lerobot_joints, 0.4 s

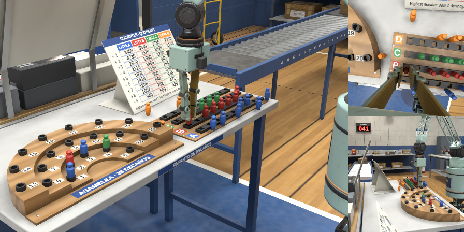R joints -25 36 127 0 17 25, 569 253 905, 0 0 -100, 0 -100 0, 21. Torso joints 150. Base. Camera -308 1374 1487, 59 -71 -39, -76 -64 0
{"j1.pos": -25.2, "j2.pos": 35.6, "j3.pos": 127.4, "j4.pos": -0.1, "j5.pos": 17.0, "j6.pos": 25.2, "grip.pos": 12, "t1.pos": 149.6, "forward.pos": 0.0, "left.pos": 0.0, "turn_left.pos": 0.0}

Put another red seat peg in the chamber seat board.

{"j1.pos": -29.1, "j2.pos": 32.5, "j3.pos": 123.4, "j4.pos": -0.1, "j5.pos": 24.3, "j6.pos": 29.2, "grip.pos": 6, "t1.pos": 149.6, "forward.pos": 0.0, "left.pos": 0.1, "turn_left.pos": 0.0}
